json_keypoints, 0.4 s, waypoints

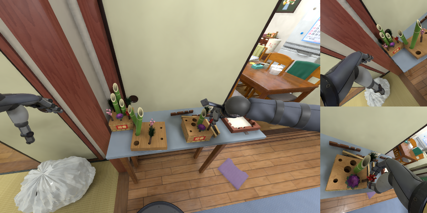R 504 -295 163, -1 0 -100, 92 -38 -1, 24, tips 15 26 124, 24 64 125, 6 65 125, -10 42 58, -21 41 53. L 377 360 332, 0 0 -100, -100 0 0, 96, tips 15 12 123, 21 -106 124, 4 -106 125, -13 -107 122, -28 -104 102. Camera 143 10 601, 74 -4 -67, -5 -100 1
{"right": {"points": [504.6, -295.7, 283.0, 483.6, -286.9, 163.2, 524.3, -303.6, 162.9], "thumb": [15.0, 25.9, 124.2], "index": [23.8, 64.3, 125.1], "middle": [6.3, 65.4, 124.7], "ring": [-9.8, 42.3, 58.2], "little": [-21.5, 41.2, 52.9]}, "left": {"points": [377.3, 359.4, 451.6, 319.1, 359.5, 331.7, 435.1, 359.5, 331.5], "thumb": [15.1, 12.0, 123.1], "index": [21.1, -105.7, 124.2], "middle": [4.0, -106.2, 125.3], "ring": [-12.5, -106.9, 121.5], "little": [-28.1, -104.4, 102.2]}}

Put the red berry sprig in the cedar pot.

{"right": {"points": [505.4, -296.4, 272.3, 491.4, -290.4, 152.4, 518.3, -301.5, 152.2], "thumb": [16.0, 31.4, 123.2], "index": [23.8, 61.7, 124.5], "middle": [6.2, 63.2, 124.1], "ring": [-9.9, 42.3, 58.0], "little": [-21.1, 41.3, 53.1]}, "left": {"points": [377.1, 359.6, 451.5, 319.3, 359.4, 331.4, 435.3, 359.5, 331.5]}}
